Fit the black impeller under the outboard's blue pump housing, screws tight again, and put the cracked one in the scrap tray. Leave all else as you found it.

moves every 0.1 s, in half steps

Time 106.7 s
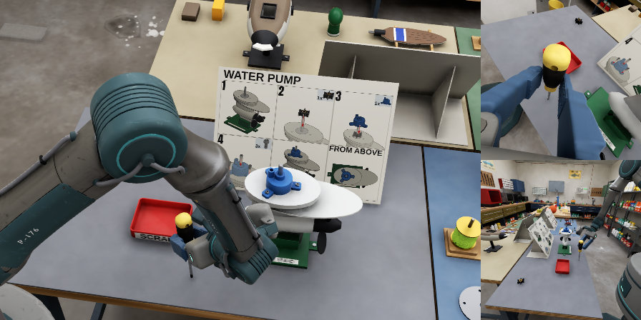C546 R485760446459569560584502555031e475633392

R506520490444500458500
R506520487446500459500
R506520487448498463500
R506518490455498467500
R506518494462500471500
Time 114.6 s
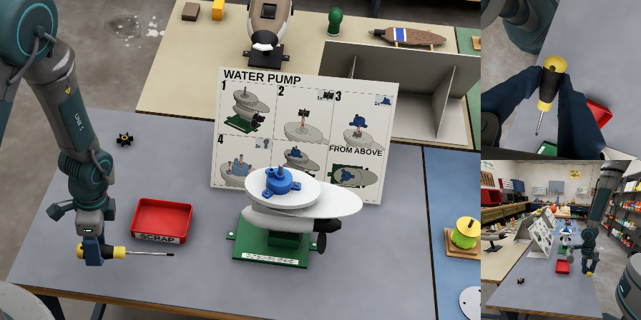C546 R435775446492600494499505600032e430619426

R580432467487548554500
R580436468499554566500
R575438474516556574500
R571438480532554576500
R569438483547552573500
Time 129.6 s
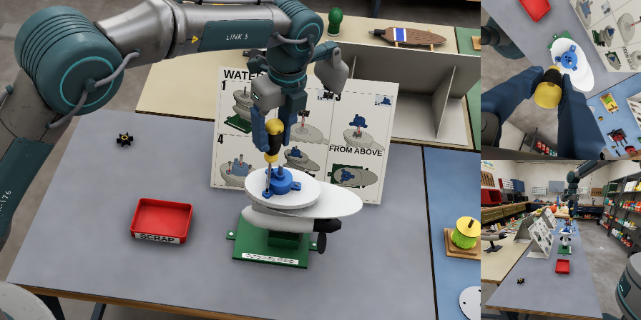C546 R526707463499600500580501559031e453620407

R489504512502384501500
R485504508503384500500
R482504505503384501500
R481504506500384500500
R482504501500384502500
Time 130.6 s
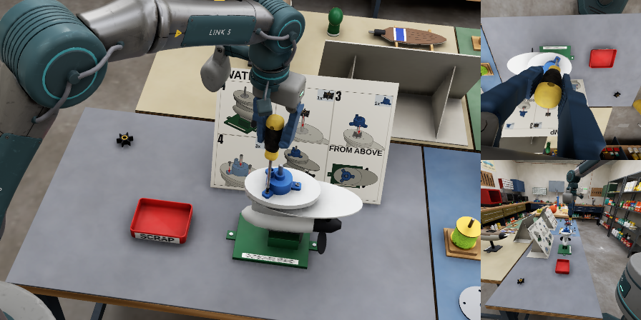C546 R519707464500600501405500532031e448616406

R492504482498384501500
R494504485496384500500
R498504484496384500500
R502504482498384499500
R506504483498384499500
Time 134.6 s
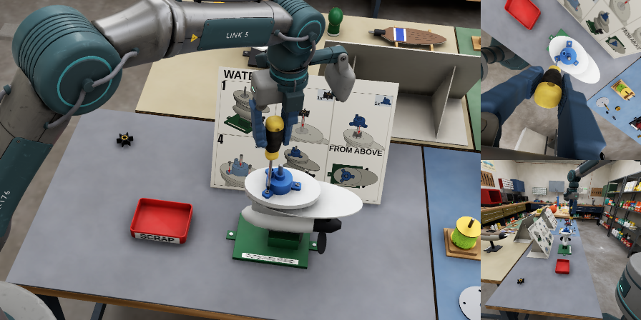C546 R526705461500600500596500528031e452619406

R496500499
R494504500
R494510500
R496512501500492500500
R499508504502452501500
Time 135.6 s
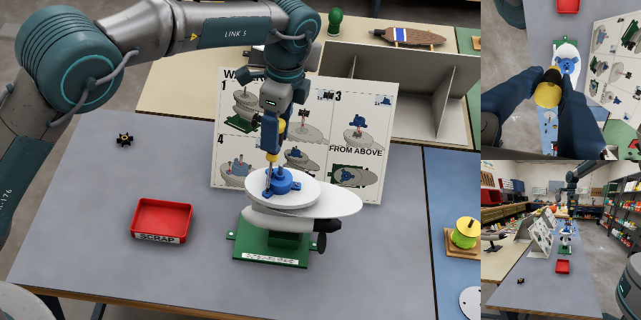C546 R524706465499600500528500596031e452620408

R480504502502384499500
R482504501500384502500
R482504497500384502500
R483504493499384502500
R484504492499384502500
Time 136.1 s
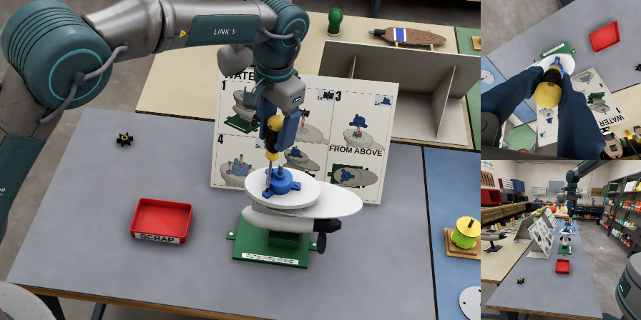C546 R520706465500600501428500569031e449617407

R486504488499384501500
R487504487498384501500
R490504484498386501500
R494504485498386500500
R496504483498384500500
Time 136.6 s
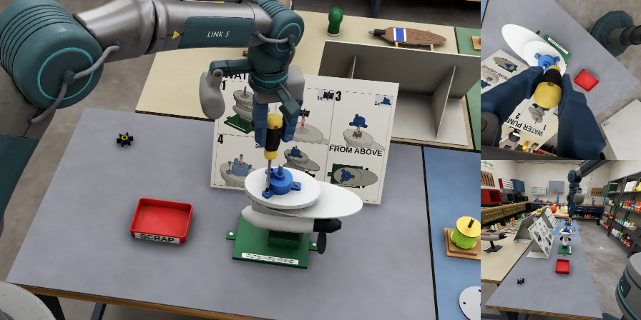C546 R518706462500600501405500468031e447615405

R499504483498384499500
R504504481500384500500
R507504487497384500500
R511504491497384499500
R512504493497384499500
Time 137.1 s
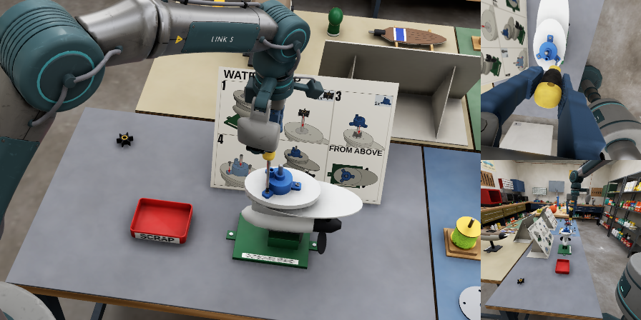C546 R520706458499600501485500401031e448615403

R511502492500392498500
R502494494500434496500
R499484498499484498500
R490484498499544497500
R483490500501592498500
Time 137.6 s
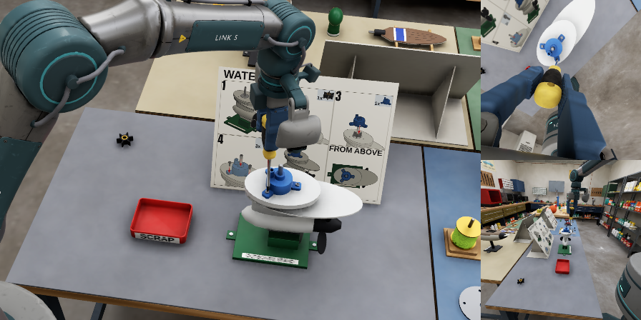C546 R522705458500600500521500402031e448615403

R483494505500610500500
R484496508500612502500
R488500511500614502500
R489498514500614500500
R491496514500614500500
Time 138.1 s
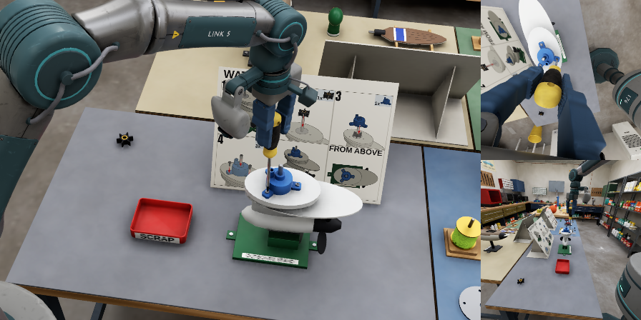C546 R519705460500600500424500435031e447614404

R494496516500614500500
R498496512503614499500
R503496511502614499500
R507496510502614500500
R508498511500614500500
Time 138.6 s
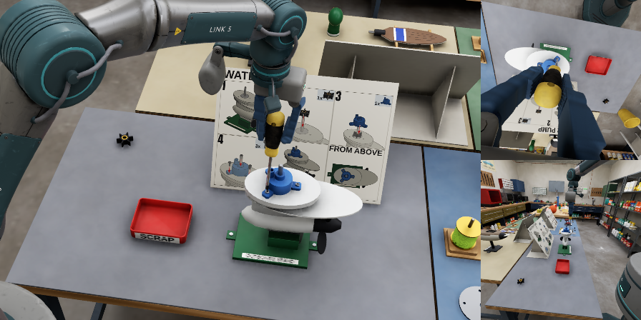C546 R519704464499600501407499536031e448616406

R512498508500616500500
R511496502502616499500
R511496500501614499500
R509498496501614498500
R510498495501614498500
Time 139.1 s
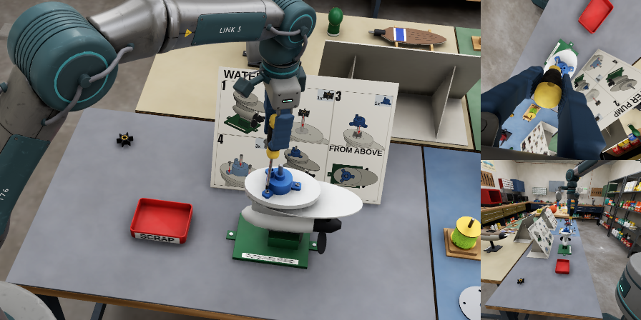C546 R523705465499600501490499599031e451618407

R511496491500614498500
R511496489500614500500
R506496487500614500500
R502496485500614500500
R497496486499606499500
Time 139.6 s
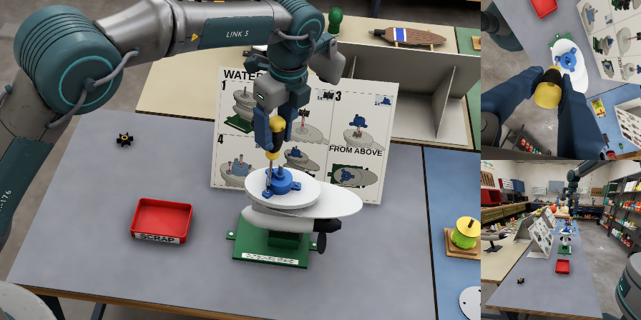C546 R526705462499600501583500555031e452619406

R497496491498566499500
R498496495500524500500
R497496497500504500500
hold
R496498501
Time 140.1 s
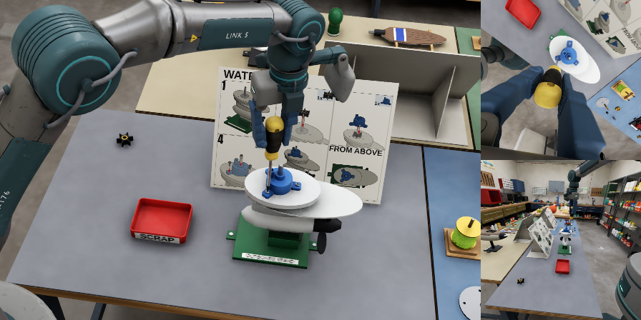C546 R526705461500600500596500528031e452618406

R496508501
R496516501500492500500
R494512507500452500500
R494506511500410500500
R491506514500390500500
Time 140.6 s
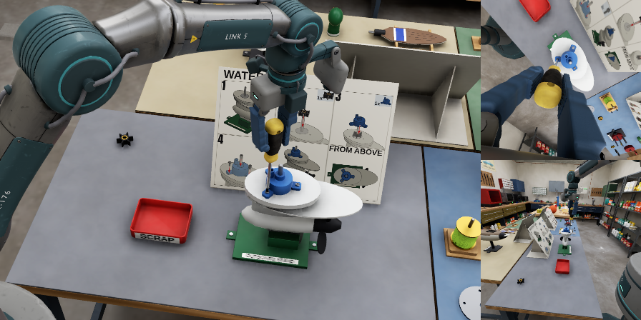C546 R526706462500600500581500559031e452619407

R490506510502384501500
R487506509501384501500
R482506508500384500500
R480506504500384500500
R482504499500384502500
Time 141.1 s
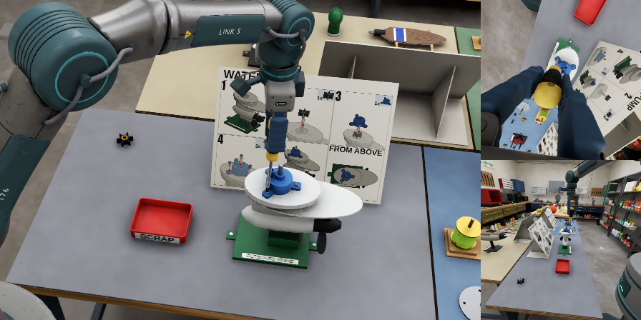C546 R523706465501600500485500599031e450619408

R483504495500384502500
R483504494499384502500
R484504492499384502500
R486504488499384501500
R487504487498384501500
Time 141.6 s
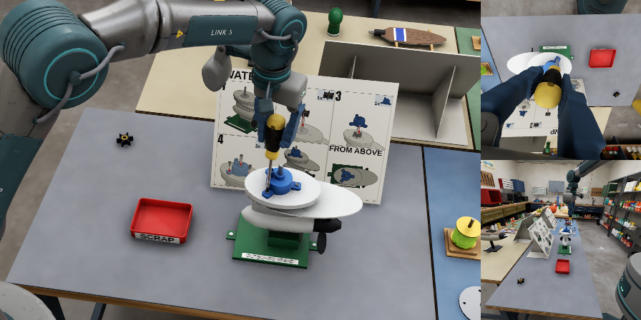C546 R519706464500600501405500532031e448616406

R490504484498384501500
R494504483498384500500
R496504481498384500500
R499504483498384499500
R503504483498384499500
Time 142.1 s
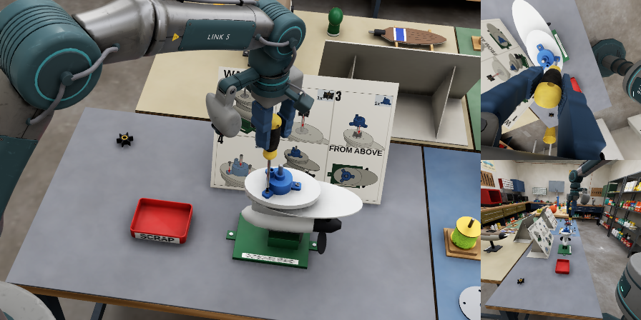C546 R519706460499600501428501431031e447615404

R508504489497386500500
R511504491497386499500
R507504491499384496500
R507502495499392496500
R504494494500432498500
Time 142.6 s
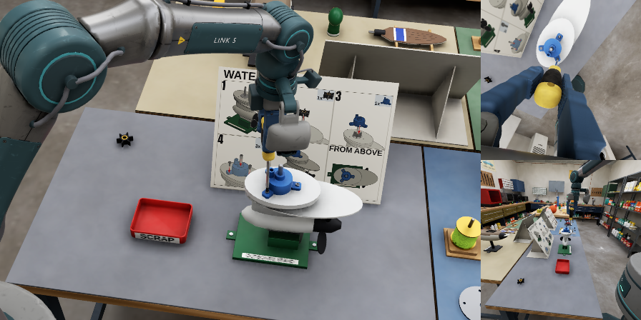C546 R521706458499600501526501403031e449615403

R499486496500484500500
R490484498499544497500
R482488502499590497500
R482494506500610500500
R486496508500614502500
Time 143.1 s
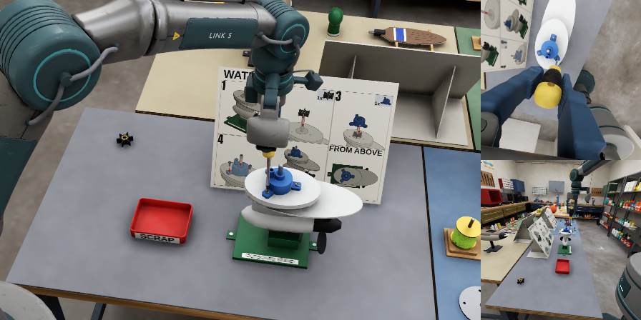C546 R520704458500600500480500402031e447614403

R490498510500614502500
R489498514500614500500
R491496514500614500500
R494496513501614498500
R499498511503614499500
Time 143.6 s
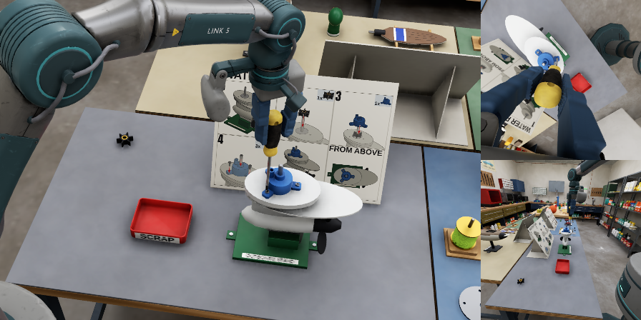C546 R518704462500600500404500473031e447615405

R505496512502614501500
R507496512500614500500
R508498511500614500500
R509498505502614499500
R510496501502616499500
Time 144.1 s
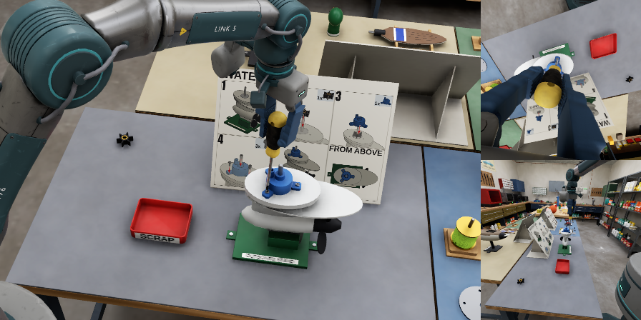C546 R521705465499600500431499572031e449617407

R511496497501616499500
R514498497500614500500
R512498496500614500500
R509496493500614498500
R505496487500614498500
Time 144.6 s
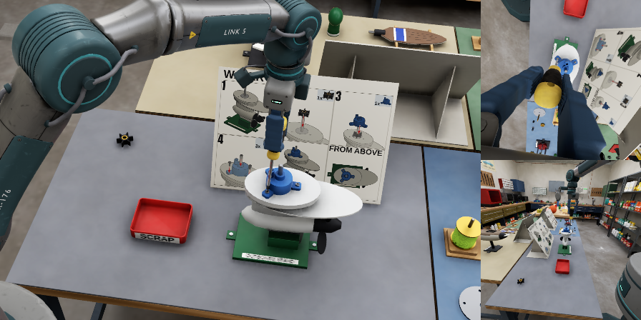C546 R525705464499600501533499595031e451619407

R502496487499614498500
R502496485500614500500
R500496486500606500500
R498496489500566500500
R497496497498524499500
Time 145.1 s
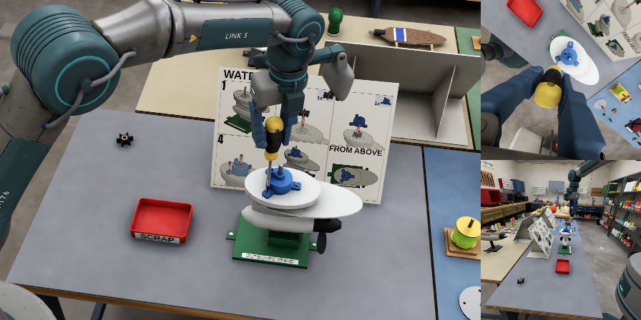C546 R526704461500600501595500530031e452618405

hold
hold
R496508501
R496516499502492501500
R496512507500452500500
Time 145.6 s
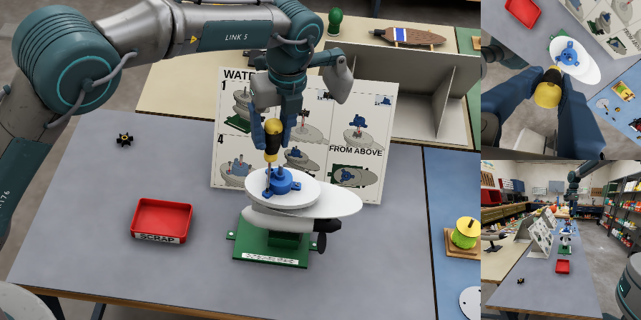C546 R526706461500600500595500530031e452619406

R494506513500410500500
R491506514500388500500
R489506512502384501500
R487506509501384502500
R482506508500384500500
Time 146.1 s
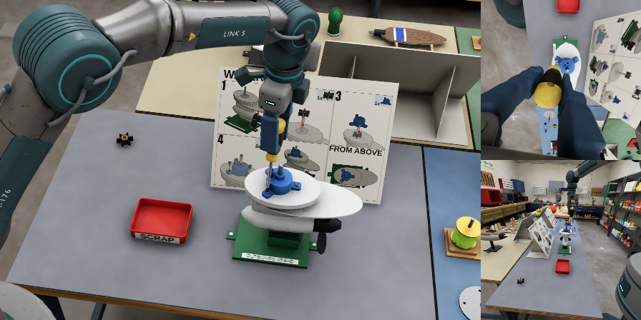C546 R524706464500600500528500596031e452619408

R480506504500384500500
R482504501500384502500
R484504498499384504500
R481504493499384502500
R481504489500384500500
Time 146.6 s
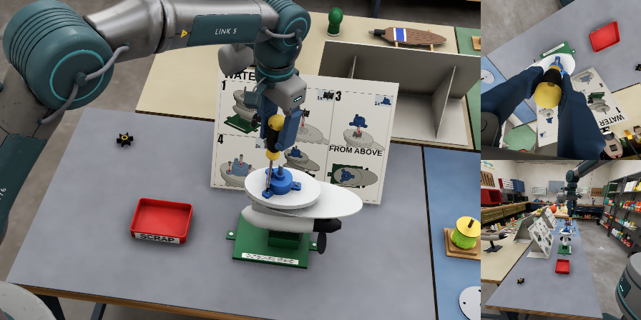C546 R520706465500600501428500569031e449617407

R486504488499384501500
R488504488497384502500
R491504486496384501500
R492504483498384500500
R496504481498384500500
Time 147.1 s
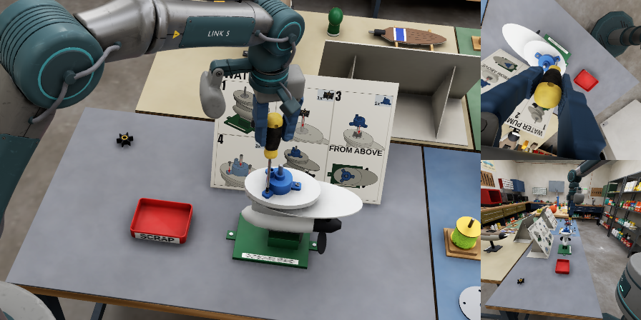C546 R518706462500600501405500467031e447615405

R500504483498386499500
R503504483498386499500
R507504484499384499500
R510504491497384499500
R512504493497384499500
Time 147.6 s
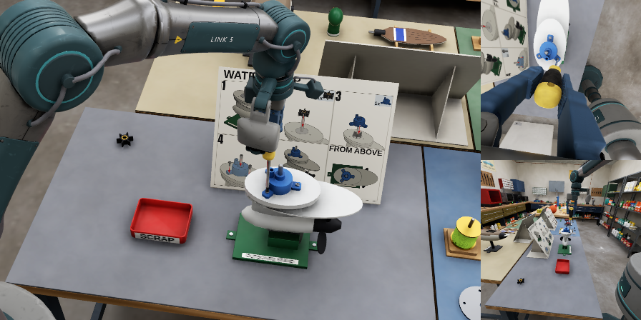C546 R520706458499600501485501401031e448615403

R511502494500392498500
R502494496500432496500
R494486498499484496500
R489484500499544497500
R487488502500592500500
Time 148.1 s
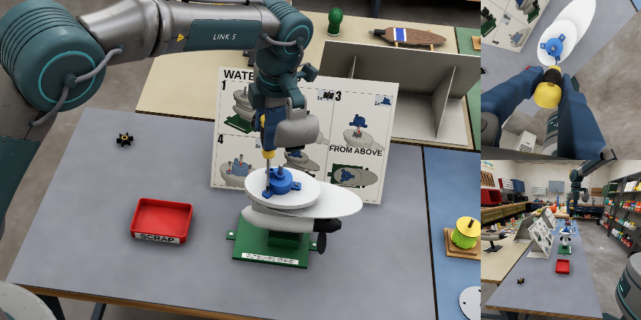C546 R521705458500600500521500402031e448615403

R485494505500610500500
R484496508500614500500
R486498511500614500500
R487498510502614499500
R494498512501614502500
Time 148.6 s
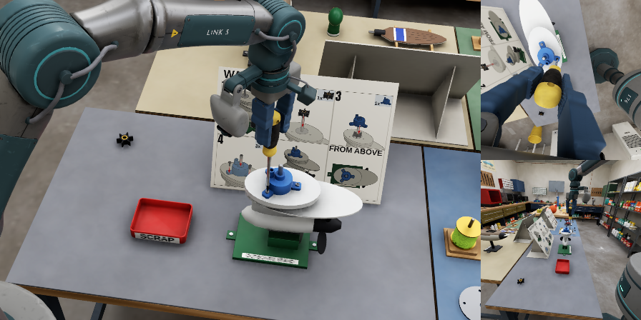C546 R518704460500600500424500435031e446614404

R497496513502614501500
R500498516500614500500
R502496515501614498500
R506496508502614500500
R509496507502614500500
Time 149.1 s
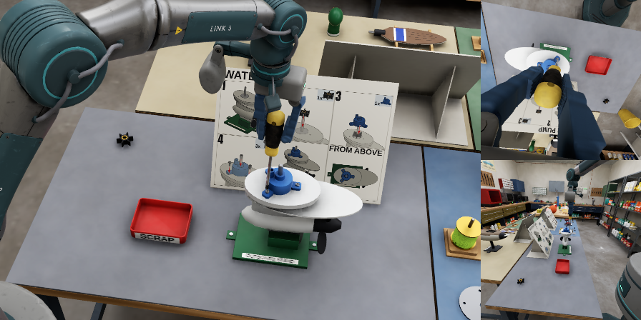C546 R519704464499600500407499537031e448616406

R510496504502614499500
R509498506499614498500
R513496501500614500500
R511498497501614498500
R511496491501616498500
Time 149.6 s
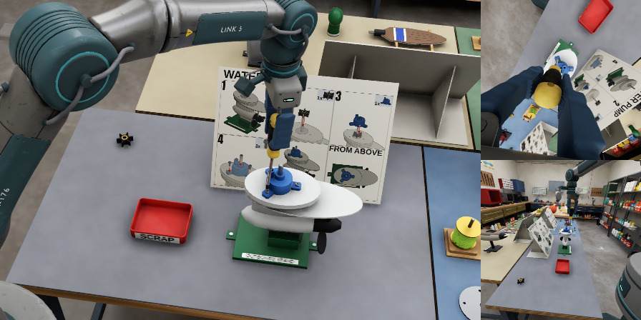C546 R523704465499600500489499599031e451619407

R507496489500616498500
R507496489500614498500
R506498487500614500500
R502496485500614500500
R499496484500606500500
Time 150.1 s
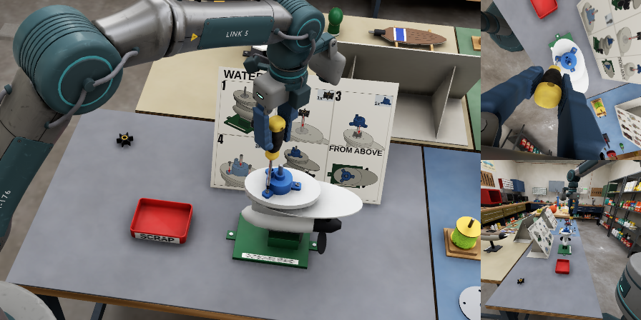C546 R526704462499600501583500555031e452619406

R497496491498566499500
hold
R498498499500502500500
hold
R496496499500502500500
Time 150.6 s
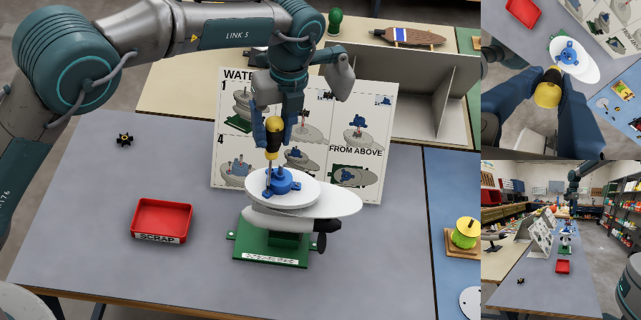C546 R526705461499600500596501529031e452619406

hold
hold
R496508499
R496516499500492500500
R496512505500452500500
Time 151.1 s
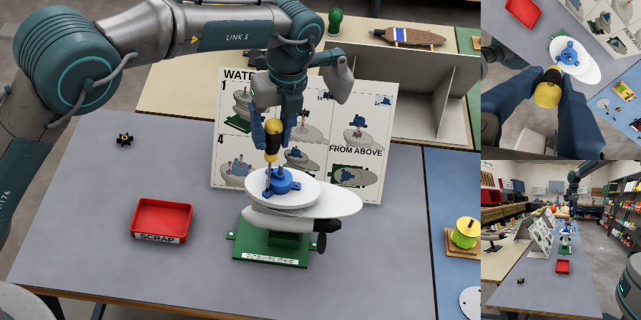C546 R526706461499600500595501530031e452619406

R493504510501410498500
R491504514500390500500
R489504512502384501500
R487504509501384501500
R483504507501384502500
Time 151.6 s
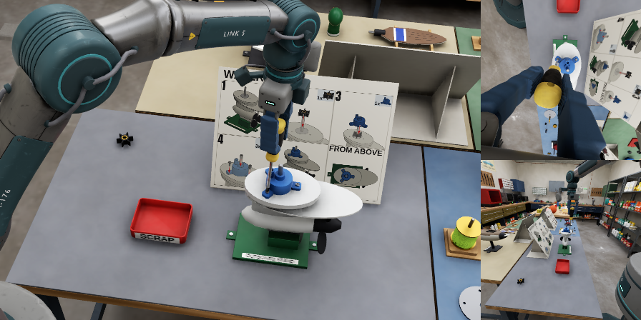C546 R524706464500600500528500596031e451619407

R483504505501384502500
R482504501500386502500
R482504497500386502500
R479504494500384500500
R482504491499384502500
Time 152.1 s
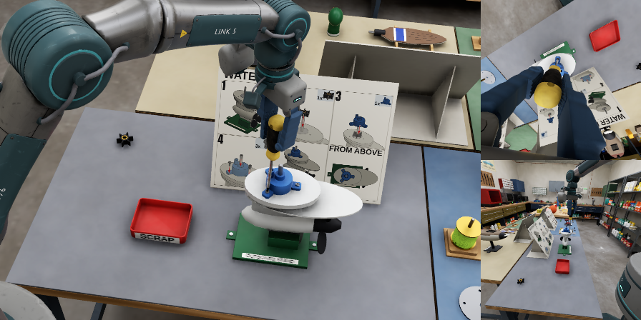C546 R521706465500600501428500570031e449617407

R485502490499394501500
R490494492498434501500
R495484498498484501500
R500480500498540501500
R506484498498584501500
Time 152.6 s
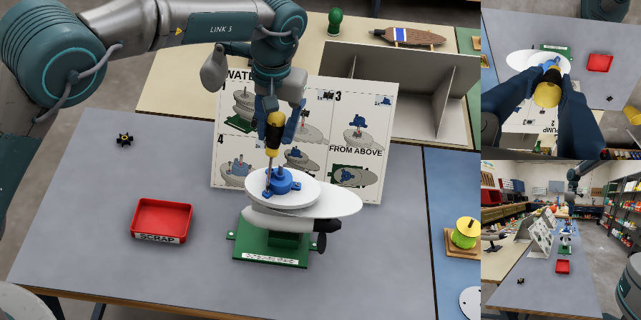C546 R519704464500600500408500539031e448616406

R515490494500602500500
R524492489502604499500
R530492487501604499500
R533494486501604498500
R539496488501604498500
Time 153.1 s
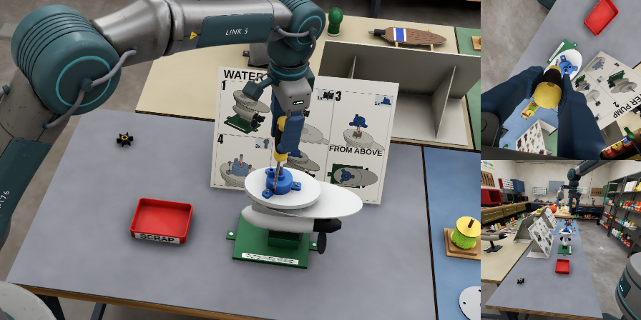C546 R527703461499600500482500598031e452619406

R542496491500604498500
R542498495500604500500
R539500500500604498500
R535500504499604498500
R525500507500604497500
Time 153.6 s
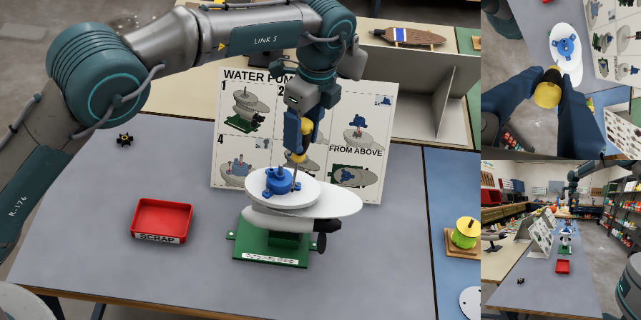C546 R539703461499600500572500569031e461627408

R517500508501604499500
R508500510501604498500
R503500510500604500500
R495502507500604500500
R486504503500606500500
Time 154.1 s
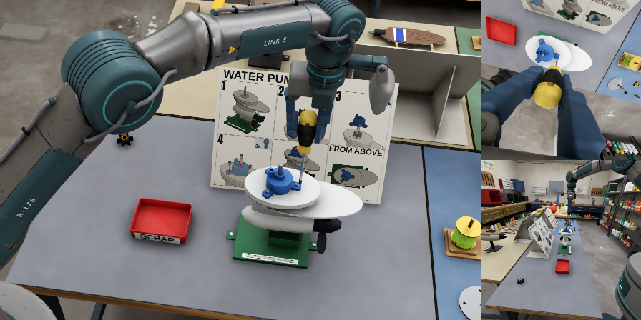C546 R542704463500600501597501477031e463630410

R480504501500598500500
R485500501500560500500
R493498500498520501500
hold
R497498497500500500500
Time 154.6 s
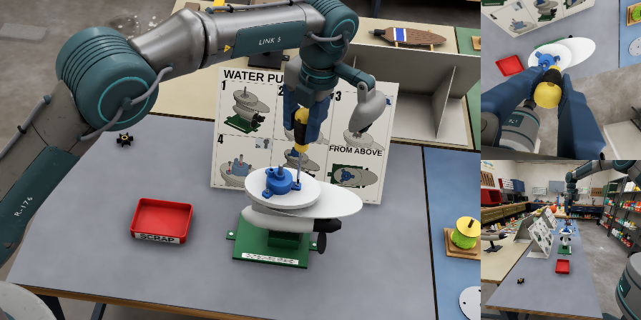C546 R540705464499600500576501435031e462629410

R496496498
R496496498
R496508501
R496518501500494500500
R501512504500452500500
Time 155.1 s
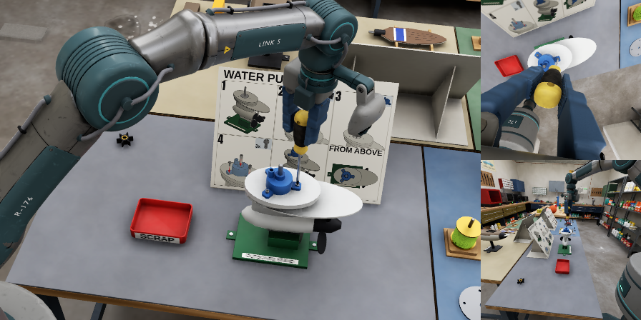C546 R539706464500600500577501436031e462629410

R506508508500406500500
R506508513500386500500
R504508516500382500500
R500506514502382500500
R497506516502382500500
